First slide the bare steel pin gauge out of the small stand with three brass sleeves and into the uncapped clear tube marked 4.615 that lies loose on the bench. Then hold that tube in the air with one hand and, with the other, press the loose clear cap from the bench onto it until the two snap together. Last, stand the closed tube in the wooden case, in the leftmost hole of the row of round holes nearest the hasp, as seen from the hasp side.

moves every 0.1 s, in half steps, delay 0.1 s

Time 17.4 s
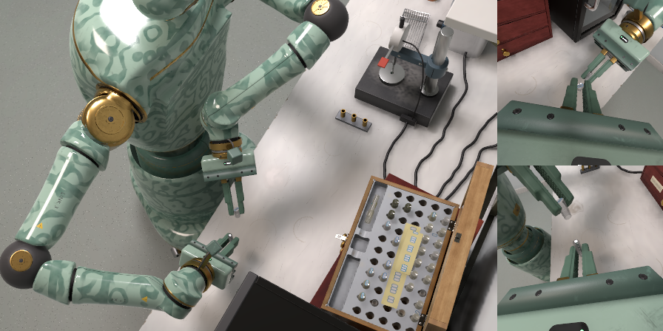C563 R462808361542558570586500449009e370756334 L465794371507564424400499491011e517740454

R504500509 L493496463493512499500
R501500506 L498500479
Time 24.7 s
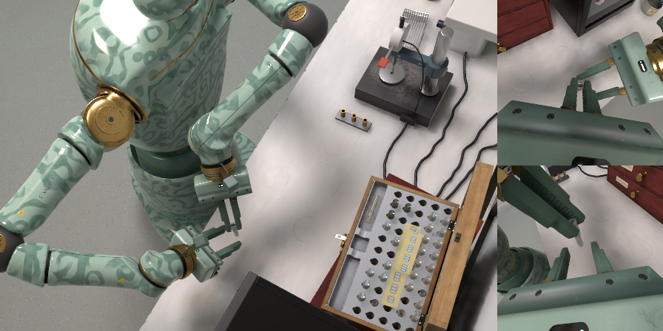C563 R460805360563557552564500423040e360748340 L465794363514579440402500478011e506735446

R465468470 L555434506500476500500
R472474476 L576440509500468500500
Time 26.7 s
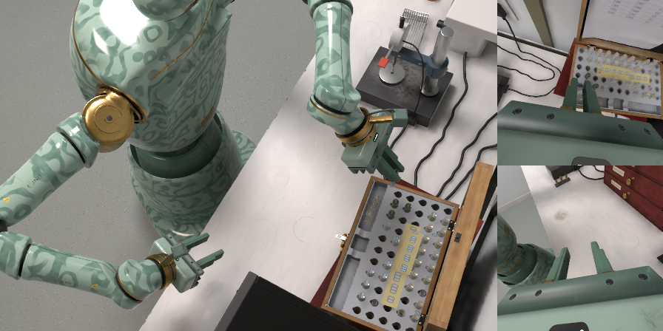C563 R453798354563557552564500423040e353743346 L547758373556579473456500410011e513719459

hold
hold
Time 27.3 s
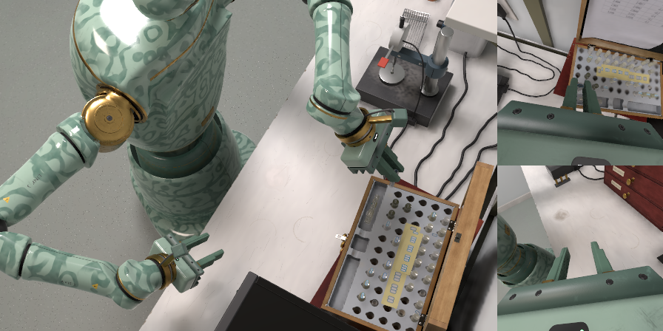C563 R453798354563557552564500423040e353743346 L546758372556579473456500410011e513719459

hold
L510510497
L519520493
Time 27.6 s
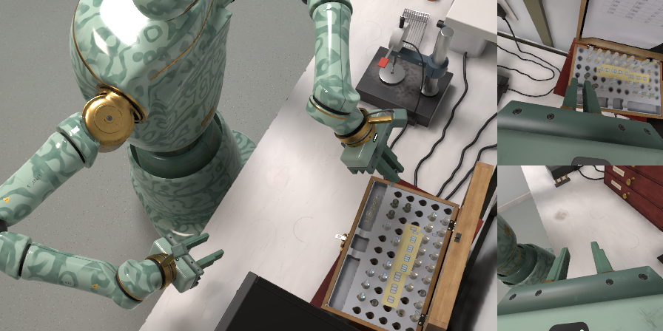C563 R453798354563557552564500423040e353743346 L546758372556579473456500410011e513719459

L518524491
L513522494
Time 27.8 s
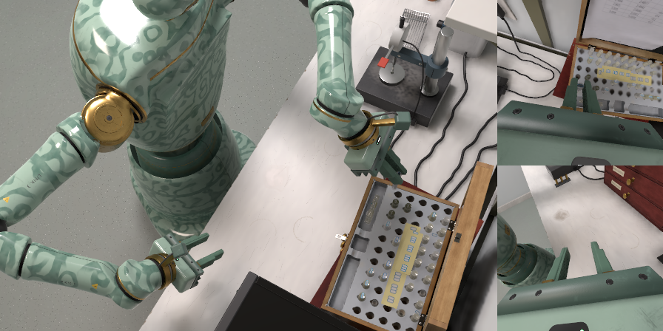C563 R453798354563557552564500423040e353743346 L548760372555579473457500410011e513721458

L505518497
L500518500
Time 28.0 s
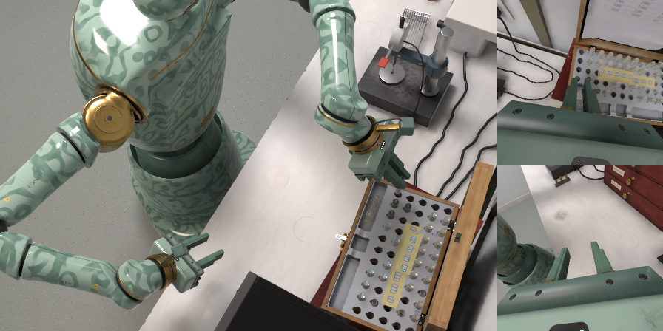C563 R453798354563557552564500423040e353743346 L550763371556579473456500410011e514723457

L500522500
L501528502
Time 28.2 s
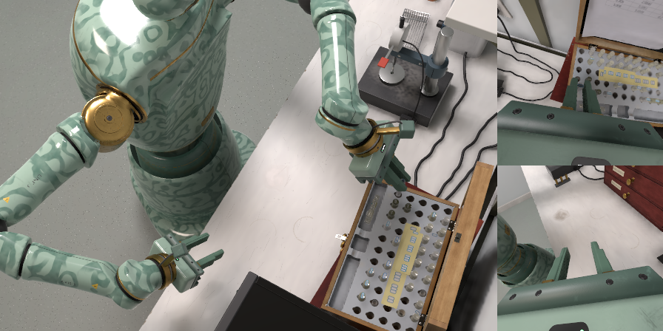C563 R453798354563557552564500423040e353743346 L550765370556579473456500410011e514724457

L501528502
L500524500
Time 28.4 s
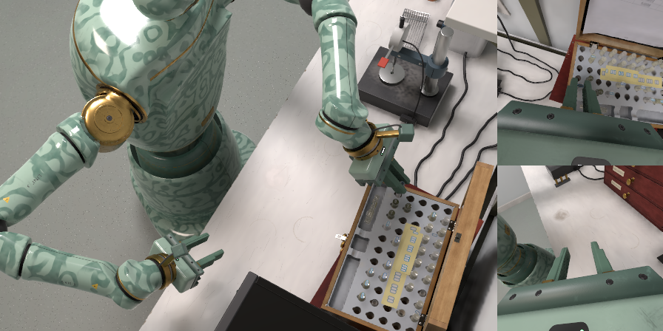C563 R453798354563557552564500423040e353743346 L550768370556579473456500410011e515725457

L498514501
hold
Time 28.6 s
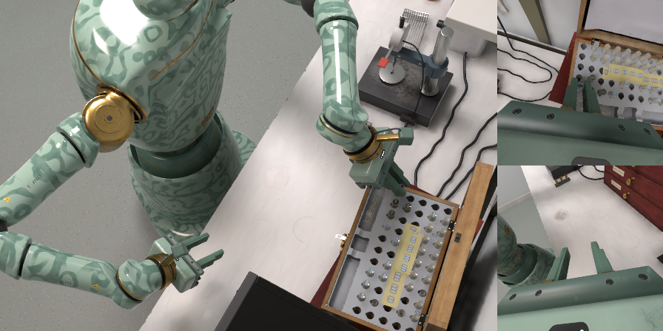C563 R453798354563557552564500423040e353743346 L551771370556579473456500410011e515727457

hold
hold
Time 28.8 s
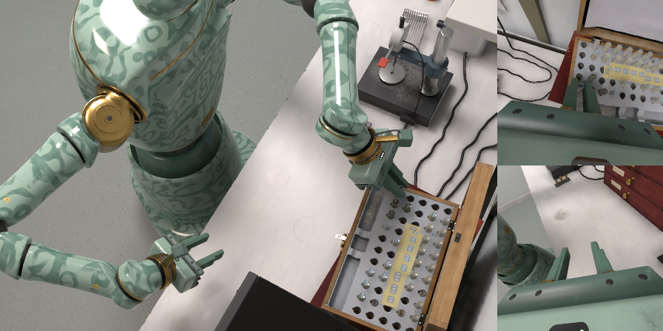C563 R453798354563557552564500423040e353743346 L550772371556579473456500410011e516727457

L500504500
L500508500
L501508502
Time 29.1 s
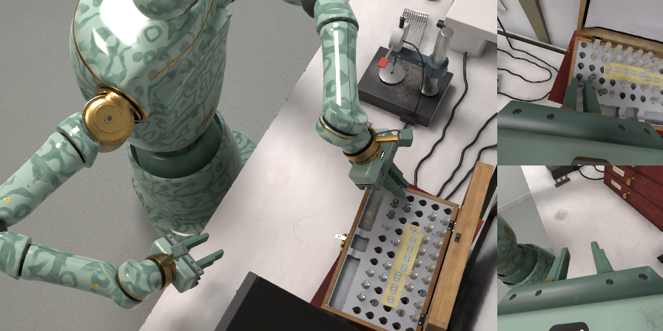C563 R453798354563557552564500423040e353743346 L550772370556579473456500410011e516727457

L499506503
L496504502
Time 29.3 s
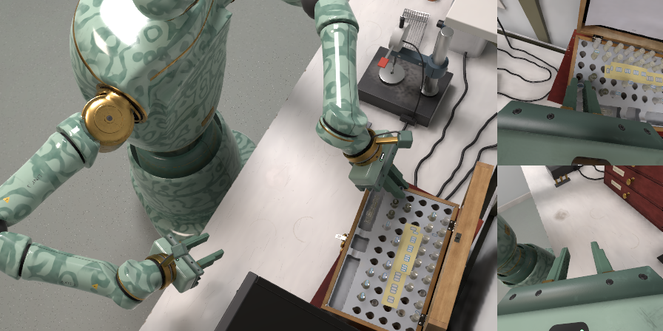C563 R453798354563557552564500423040e353743346 L551773370556579473456500410011e516727457

L495500503
L496500502
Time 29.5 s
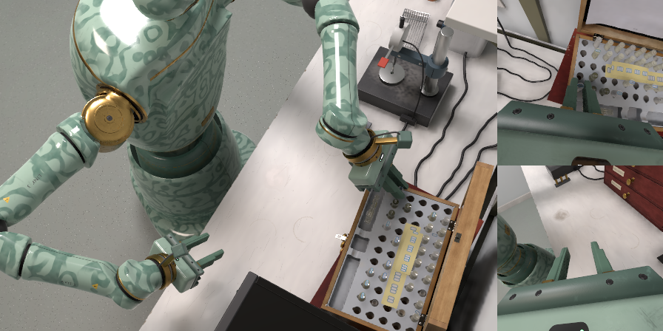C563 R453798354563557552564500423040e353743346 L550774371556579473456500410011e516728458

hold
L500500500
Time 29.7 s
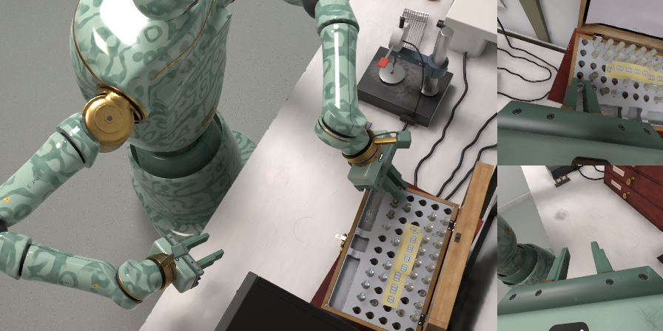C563 R453798354563557552564500423040e353743346 L550774371556579473456500410011e516727458

L502502499
L502504499
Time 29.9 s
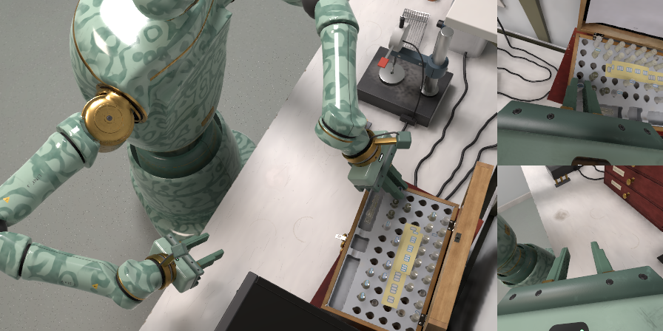C563 R453798354563557552564500423040e353743346 L550774371556579473456500410011e516728458

L501504502
hold
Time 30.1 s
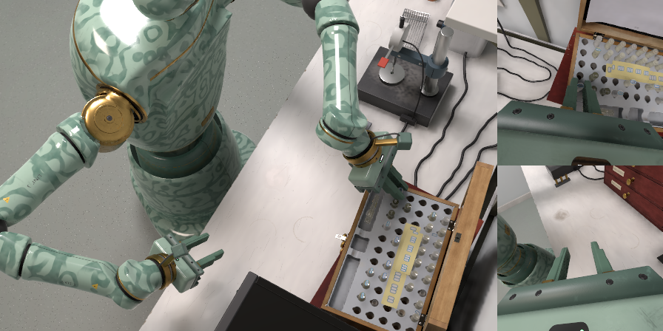C563 R453798354563557552564500423040e353743346 L550775370556579473456500410011e516728457

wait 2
L498500501
L498502501500500500510
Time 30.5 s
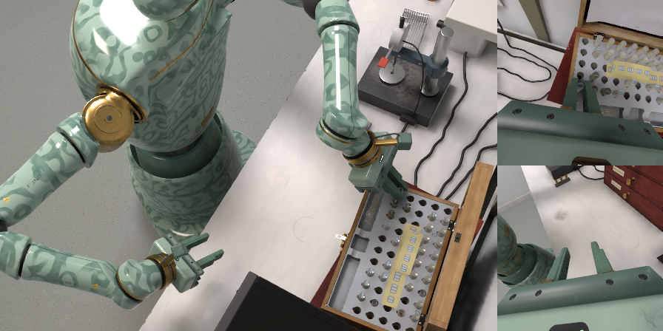C563 R453798354563557552564500423040e353743346 L550775371556579473456500410011e516728458

L498502501500500500504
L498496501
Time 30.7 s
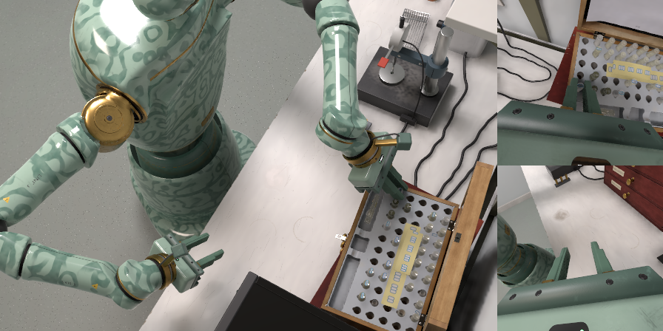C563 R453798354563557552564500423040e353743346 L550775371556579473456500410019e516728457

L496480502
L493462504
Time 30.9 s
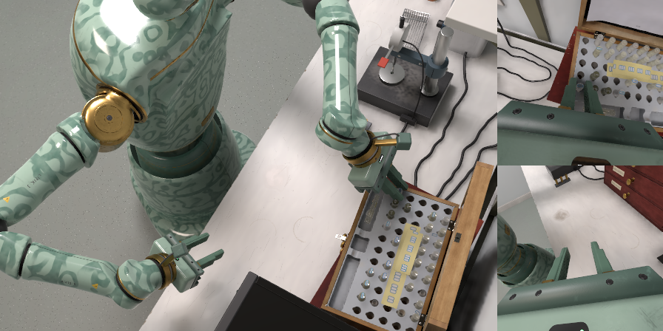C563 R453798354563557552564500423040e353743346 L550775371556579473456500410015e516728458

L487456506
L482458509500500500510
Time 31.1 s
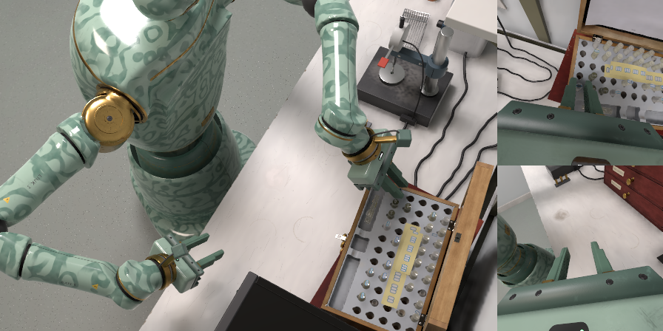C563 R453798354563557552564500423040e353743346 L550771371556579473456500410015e516726458

L471460514e501476515
L462460521500500500515
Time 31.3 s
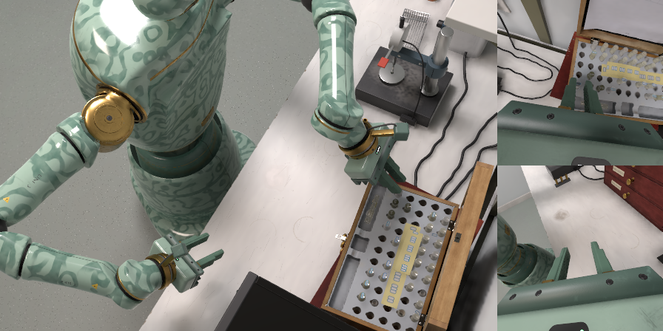C563 R453798354563557552564500423040e353743346 L548767372556579473456500410020e515723459

L454464525
L452468524500500500505
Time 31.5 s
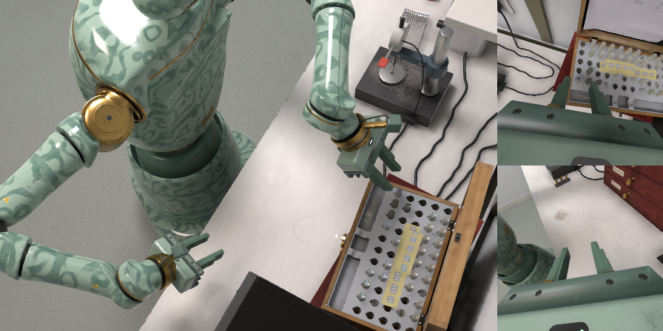C563 R453798354563557552564500423040e353743346 L544763374556579473456500410035e515720461

L461474520
L471482514
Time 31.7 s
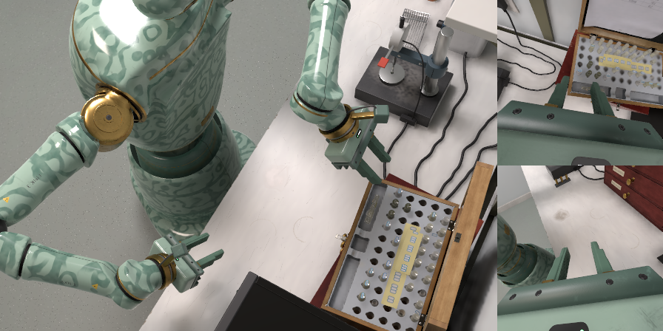C563 R453798354563557552564500423040e353743346 L538759376556578473456500410040e515716463

L484492508
hold
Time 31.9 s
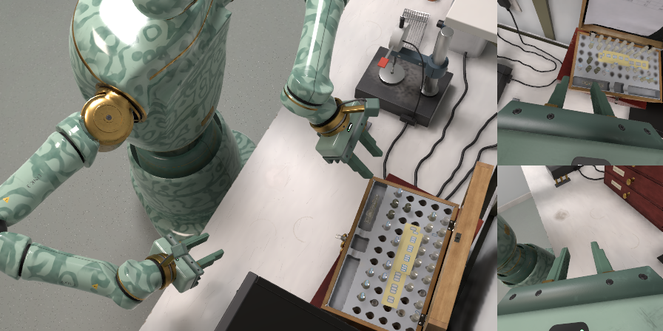C563 R453798354563557552564500423040e353743346 L535757378556578473456500410040e515714464

hold
hold
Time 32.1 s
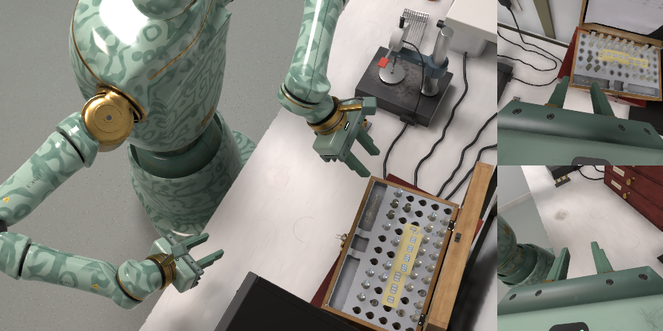C563 R453798354563557552564500423040e353743346 L534757378556579473456500410040e514714465

hold
hold
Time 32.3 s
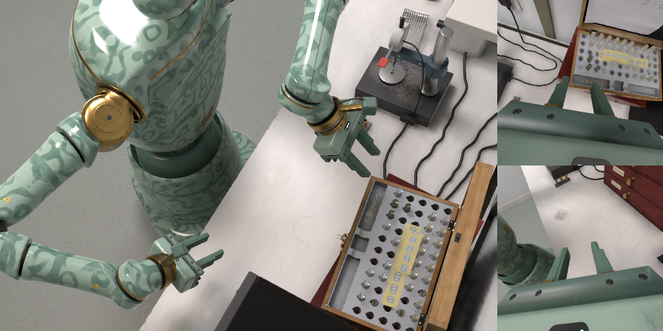C563 R453798354563557552564500423040e353743346 L535757378556579473456500410040e514714465

hold
hold
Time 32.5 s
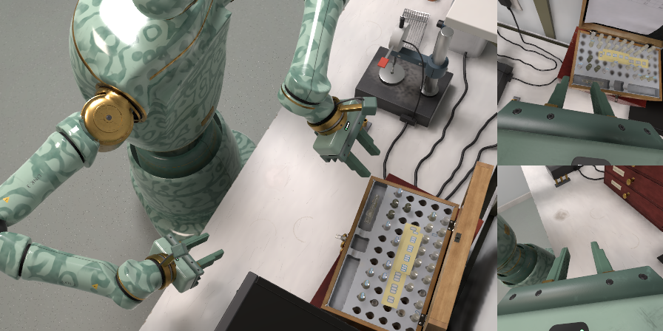C563 R453798354563557552564500423040e353743346 L535757378556579473456500410040e514714465

hold
hold
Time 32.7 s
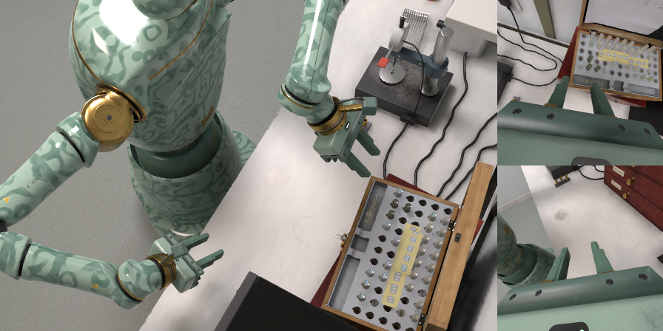C563 R453798354563557552564500423040e353743346 L535757378555579473456500410040e514714465

done
